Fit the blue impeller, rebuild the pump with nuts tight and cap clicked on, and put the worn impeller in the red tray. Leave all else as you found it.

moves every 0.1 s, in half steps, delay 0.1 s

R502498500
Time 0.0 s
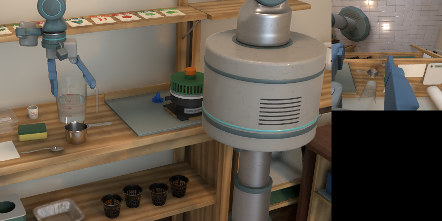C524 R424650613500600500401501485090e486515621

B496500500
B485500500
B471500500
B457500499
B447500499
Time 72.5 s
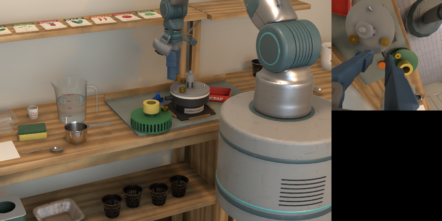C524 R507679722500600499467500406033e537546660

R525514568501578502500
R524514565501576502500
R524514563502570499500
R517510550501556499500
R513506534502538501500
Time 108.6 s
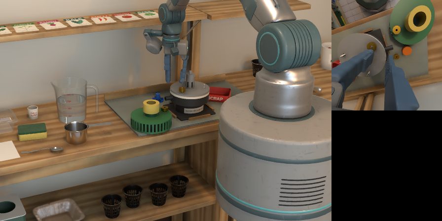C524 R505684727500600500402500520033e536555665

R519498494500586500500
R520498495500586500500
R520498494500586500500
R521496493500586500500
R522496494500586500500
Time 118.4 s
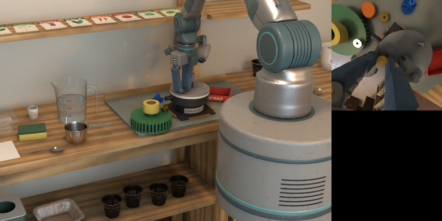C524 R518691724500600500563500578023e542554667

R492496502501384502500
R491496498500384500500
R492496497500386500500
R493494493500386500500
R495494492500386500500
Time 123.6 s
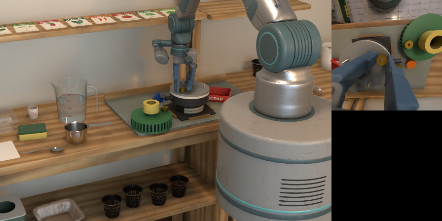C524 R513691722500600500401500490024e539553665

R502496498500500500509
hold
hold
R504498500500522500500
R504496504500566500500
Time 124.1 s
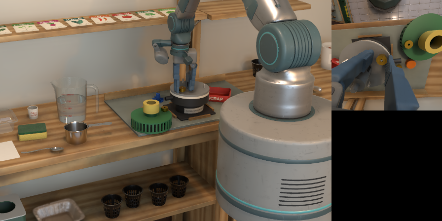C524 R513691722500600500400500491033e539553665

R504496508498600500500
R505498512498612500500
R507498510500612500500
R512496509500612500500
R514496507500614500500
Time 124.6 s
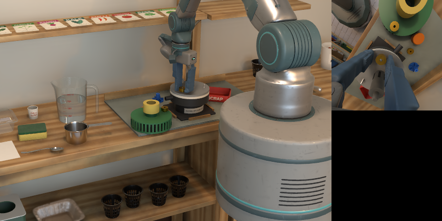C524 R514691724500600499432501573033e539555667

R515498504500614500500
R515498501500612500500
R517496498500612500500
R518496494500614500500
R521498494500614500500
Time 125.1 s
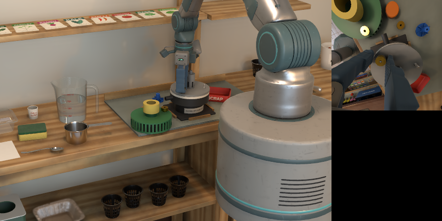C524 R517690725500600499528500596033e541554667

R514498492500592500495
R503498491500548500500
R499498493500514500485
hold
hold
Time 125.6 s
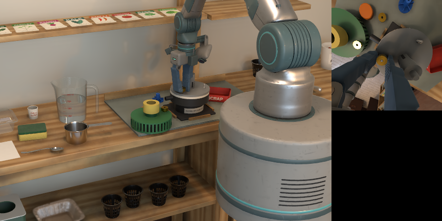C524 R518691723500600500573500568024e542553667

hold
R503496503500478500494
R497496506500436500500
R494494506501400501500
R491494504501386502500
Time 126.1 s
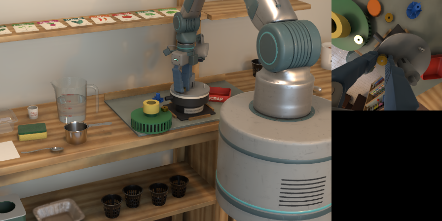C524 R518691724501600499550500586023e542554667

R490494502501384502500
R492494500500386500500
R492494496500388500500
R493494494500388500500
R493494490500386500500
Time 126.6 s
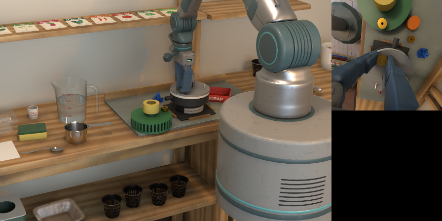C524 R515691724501600500451500587023e540554667

R495494489500386500500
R499494487500386500500
R501494486500386500500
R504494488500408500510
R505494491498452500500
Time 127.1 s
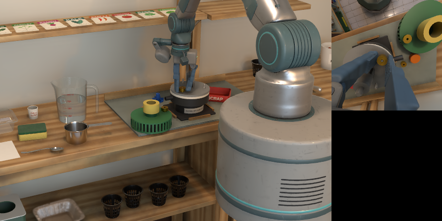C524 R513691722500600501400500503023e539553666

R506494494498486500500
hold
R506496497
hold
R504496500500522498500
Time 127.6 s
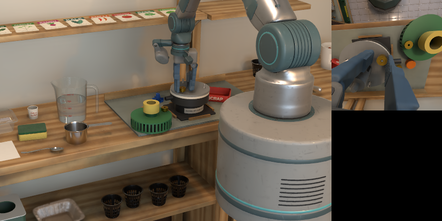C524 R513690721500600500401500490033e539553665

R501496506500566500500
R501498510500600500500
R505498512500614500500
R509498510500614500500
R512498509500614500500
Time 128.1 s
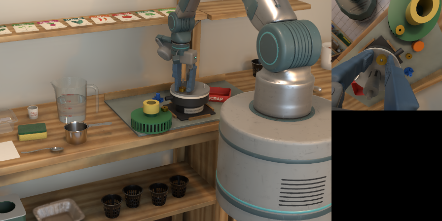C524 R513690724500600500419500558033e539554666

R514498507500614500500
R515496504500612500500
R515496500500612500500
R517496498500614502500
R516498494500614502500
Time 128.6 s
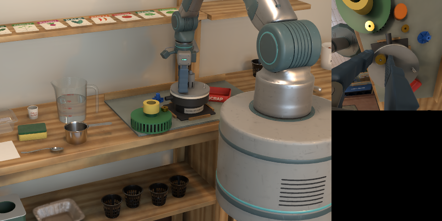C524 R517690725500600499508501600033e541554667

R515498493500612500500
R511498491499592498496
R504496492500548500500
R500496494500514500485
hold
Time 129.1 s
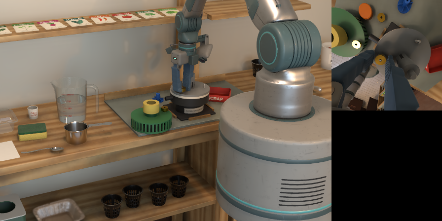C524 R519690724499600500573500568026e543553667

hold
R504496501
R503496503500478500500
R499496504500434500500
R494496506500400500500
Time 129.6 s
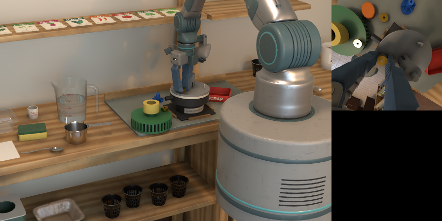C524 R518691723500600500570500572023e542553667

R492496503500388500500
R492496501501386502500
R492496500500384502500
R492496496500386500500
R493496492500386500500
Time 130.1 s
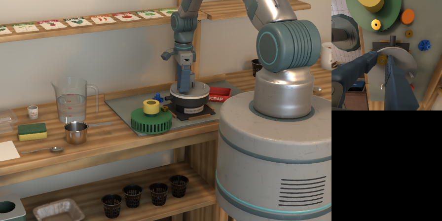C524 R515690724500600500470501595023e541554667

R495496491500386500500
R497496490500386500500
R499496487500386500500
R502496487500386500500
R504496488500408500500
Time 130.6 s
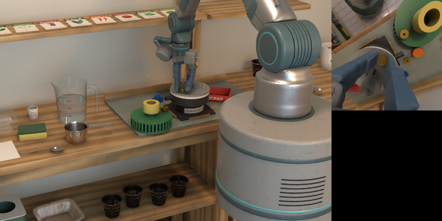C524 R513690722500600500402500522023e539554666

R505496493500452500500
R506496496500486500500
hold
hold
R502496498500500500500
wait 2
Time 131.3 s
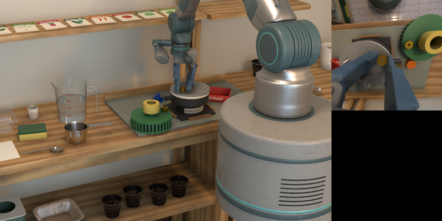C524 R513690721500600500401500490023e539553665

hold
R502498498500500500500
hold
hold
hold
R502498498500500500510
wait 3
R502496498500508500500
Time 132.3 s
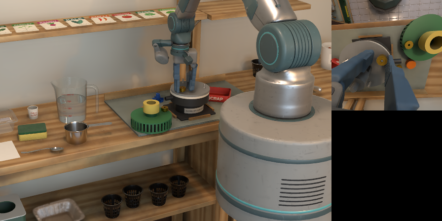C524 R513691721500600500401500489033e539553665

R502496504500548500500
R501496508500590500500
R502498512500610500500
R507498511500612500500
R510496508501612502500
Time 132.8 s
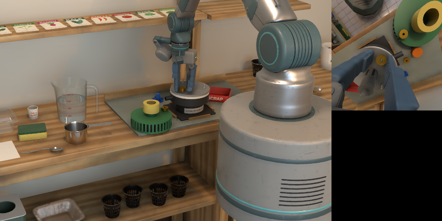C524 R513690723501600500409501542033e539554666

R513496508501614502500
R514496505500614500500
R515498502500612500500
R517498499500612500500
R517496496500614500500
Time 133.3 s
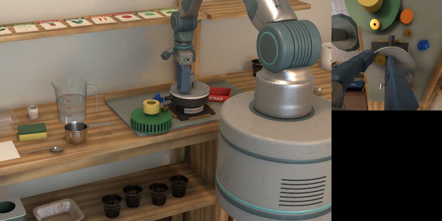C524 R516690725500600500490500599033e541554667

R518498494500614500500
R517498493501606502496
R508498491499566503500
R499496493500524500485
hold
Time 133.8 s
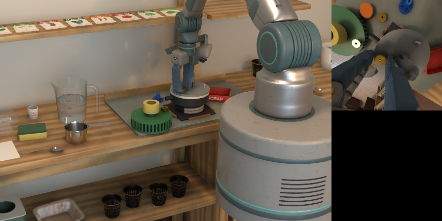C524 R519690724499600500572500569033e543553667

hold
hold
R504496501499492501500
R500496503499454501500
R496496504500412500500
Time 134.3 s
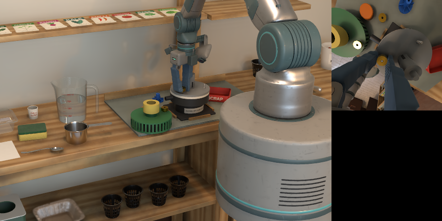C524 R518691723500600500572500570023e542553667

R493496504500390500500
R492496502500386500500
R492496500502386501500
R492496497502386502500
R493496495500386500500
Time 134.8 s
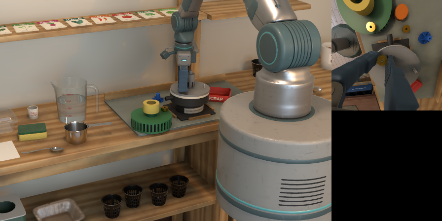C524 R516691724500600499488501599023e541554667

R494496492500386500500
R496496491500386500500
R497496489500386500500
R501496487500388500500
R502496488500396500510
